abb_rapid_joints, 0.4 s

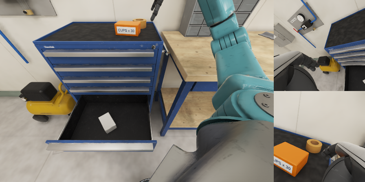R joints 108 74 -40 94 59 -95 65, 585 -524 711, 45 19 -87, 60 -79 13, 96, tips 15 -20 119, 21 113 120, 4 114 121. L joints 169 -13 -71 27 88 -116 43, 473 -20 910, 0 0 -100, -100 0 0, 96, tips 15 12 123, 21 -106 124, 4 -106 125. Torso joints 106. Head -45 46. Camera 224 -57 789, 49 -49 -72, -71 -71 0
T_ROB_R: MoveAbsJ [107.5,74.1,-39.7,93.6,59.2,-94.8,64.6], vmax, fine, tool0;
T_ROB_R: g_MoveTo 96.0;
T_ROB_R: Set_thumb [15.1,-19.6,118.7];
T_ROB_R: Set_index [21.2,112.7,120.1];
T_ROB_R: Set_middle [3.9,113.6,121.1];
T_ROB_L: MoveAbsJ [169.3,-12.8,-70.7,27.3,88.1,-115.6,43.4], vmax, fine, tool0;
T_ROB_L: g_MoveTo 96.0;
T_ROB_L: Set_thumb [15.1,11.9,123.1];
T_ROB_L: Set_index [21.2,-105.6,124.3];
T_ROB_L: Set_middle [4.1,-106.2,125.3];
Set_torso [105.8];
Set_head [-44.9,46.0];

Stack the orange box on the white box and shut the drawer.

T_ROB_R: MoveAbsJ [113.3,55.7,-42.6,66.8,48.7,-89.6,59.5], vmax, fine, tool0;
T_ROB_R: Set_thumb [15.1,-19.1,119.2];
T_ROB_R: Set_index [21.2,113.6,119.7];
T_ROB_R: Set_middle [3.9,112.9,120.8];
T_ROB_L: MoveAbsJ [169.3,-12.7,-70.7,27.4,88.1,-115.6,43.5], vmax, fine, tool0;
